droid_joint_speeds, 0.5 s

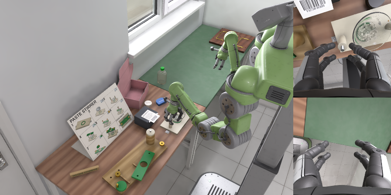R joints 45 -14 54 93 62 -150 89, 386 -501 269, 24 -24 -94, 27 -91 30, 66, tips 19 -41 147, 18 41 147, -18 41 147, -18 -41 146. L joints -28 -11 53 60 134 128 -124, 446 6 102, 0 0 -100, -29 -96 0, 33, tips 19 24 147, 18 -25 146, -18 -24 147, -18 24 147. Torso joints 785. Base. Camera -28 1017 1275, 41 -62 -67, -83 -56 0

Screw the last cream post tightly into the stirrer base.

[0.00, 0.00, 0.00, 0.00, 0.00, 0.00, 0.00, 0.48, 0.000, 0.000, 0.000, 0.000, 0.000, 0.000, 0.000, 0.000, 0.000, 0.000, 0.000, 0.000, -0.05, 0.25, -0.36, 0.18, -0.07, 0.11, 2.21, 0.73, 0.000, 0.000, 0.000, 0.000, 0.000, 0.000, 0.000, 0.000, 0.000, 0.000, 0.000, 0.000, 0.000, 0.000, 0.000, 0.000]
